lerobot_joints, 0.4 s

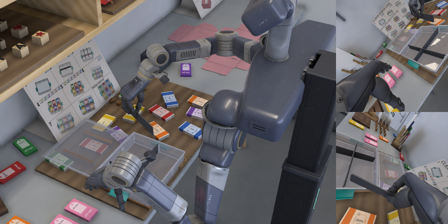R joints 29 74 -83 85 76 -59 -6, 529 -9 128, 0 -1 -100, 51 86 -1, 0, tips 15 37 124, 24 50 125, 6 52 125, -10 42 56, -22 42 51. L joints 90 38 -40 115 65 -109 -31, 342 402 173, 0 0 -100, -94 34 0, 96, tips 15 12 123, 21 -106 124, 4 -106 125, -13 -107 122, -28 -104 102. Torso joints 590. Base. Camera -250 1098 1188, 39 -68 -62, -87 -50 0
{"right_j1.pos": 28.7, "right_j2.pos": 73.7, "right_j3.pos": -82.9, "right_j4.pos": 84.7, "right_j5.pos": 76.0, "right_j6.pos": -59.0, "right_j7.pos": -5.8, "right_grip.pos": 0, "right_thumb_x.pos": 14.5, "right_thumb_y.pos": 37.3, "right_thumb_z.pos": 124.1, "right_index_x.pos": 23.5, "right_index_y.pos": 49.7, "right_index_z.pos": 125.4, "right_middle_x.pos": 6.5, "right_middle_y.pos": 51.8, "right_middle_z.pos": 125.4, "right_ring_x.pos": -9.9, "right_ring_y.pos": 42.5, "right_ring_z.pos": 56.0, "right_little_x.pos": -22.1, "right_little_y.pos": 41.9, "right_little_z.pos": 50.7, "left_j1.pos": 90.2, "left_j2.pos": 37.7, "left_j3.pos": -40.2, "left_j4.pos": 114.6, "left_j5.pos": 64.9, "left_j6.pos": -109.2, "left_j7.pos": -30.6, "left_grip.pos": 100, "left_thumb_x.pos": 15.0, "left_thumb_y.pos": 12.0, "left_thumb_z.pos": 123.1, "left_index_x.pos": 21.1, "left_index_y.pos": -105.7, "left_index_z.pos": 124.2, "left_middle_x.pos": 4.0, "left_middle_y.pos": -106.2, "left_middle_z.pos": 125.3, "left_ring_x.pos": -12.5, "left_ring_y.pos": -106.9, "left_ring_z.pos": 121.5, "left_little_x.pos": -28.1, "left_little_y.pos": -104.4, "left_little_z.pos": 102.2, "t1.pos": 590.0, "forward.pos": 0.0, "left.pos": 0.0, "turn_left.pos": 0.0}

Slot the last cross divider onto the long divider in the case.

{"right_j1.pos": 21.2, "right_j2.pos": 74.3, "right_j3.pos": -82.5, "right_j4.pos": 87.0, "right_j5.pos": 81.7, "right_j6.pos": -60.5, "right_j7.pos": -13.4, "right_grip.pos": 0, "right_thumb_x.pos": 16.3, "right_thumb_y.pos": 49.6, "right_thumb_z.pos": 119.9, "right_index_x.pos": 22.5, "right_index_y.pos": 47.6, "right_index_z.pos": 123.4, "right_middle_x.pos": 6.0, "right_middle_y.pos": 47.2, "right_middle_z.pos": 123.2, "right_ring_x.pos": -10.0, "right_ring_y.pos": 41.9, "right_ring_z.pos": 56.5, "right_little_x.pos": -21.6, "right_little_y.pos": 41.5, "right_little_z.pos": 50.9, "left_j1.pos": 90.2, "left_j2.pos": 37.7, "left_j3.pos": -40.2, "left_j4.pos": 114.6, "left_j5.pos": 64.8, "left_j6.pos": -109.1, "left_j7.pos": -30.7, "left_grip.pos": 100, "left_thumb_x.pos": 15.0, "left_thumb_y.pos": 12.0, "left_thumb_z.pos": 123.1, "left_index_x.pos": 21.1, "left_index_y.pos": -105.6, "left_index_z.pos": 124.2, "left_middle_x.pos": 4.0, "left_middle_y.pos": -106.2, "left_middle_z.pos": 125.3, "left_ring_x.pos": -12.5, "left_ring_y.pos": -106.9, "left_ring_z.pos": 121.5, "left_little_x.pos": -28.1, "left_little_y.pos": -104.4, "left_little_z.pos": 102.2, "t1.pos": 590.1, "forward.pos": -0.1, "left.pos": -0.1, "turn_left.pos": 0.0}
